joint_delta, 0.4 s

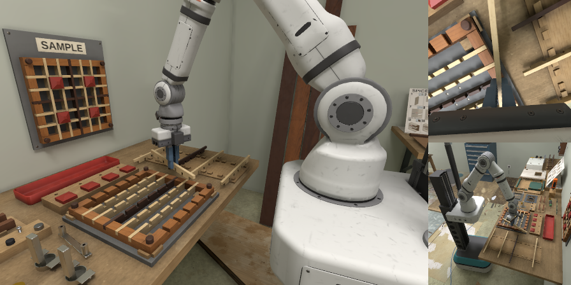R joints 12 33 120 -1 27 19, 501 -93 73, 0 -1 -100, -51 -86 0, 7. Torso joints 530. Base. Camera 163 481 361, 31 -90 -31, -94 -33 1

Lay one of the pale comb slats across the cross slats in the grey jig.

R448489543506470375493 B500500500
